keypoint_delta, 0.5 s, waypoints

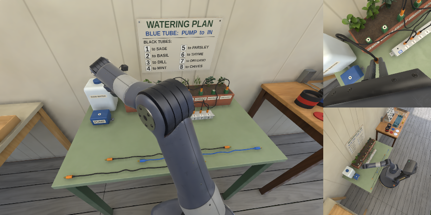R -189 405 553, 13 88 45, 97 -1 -25, 12. Base. Head -6 41. Camera 609, 0 66 75, 100 0 0

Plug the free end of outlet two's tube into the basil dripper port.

R515545549497462549476462561 B500500500
